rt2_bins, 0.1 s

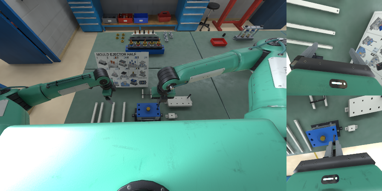R 359 -105 243, 0 0 -100, -1 -100 0, 10. L 466 213 138, 1 0 -100, 100 -1 1, 110. Base. Head -2 61. Camera 121 -1 749, 48 -1 -88, -3 -100 0

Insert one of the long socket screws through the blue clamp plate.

0 127 128 127 128 128 128 255 128 128 128 128 128 128 0 128 128 128 128 128
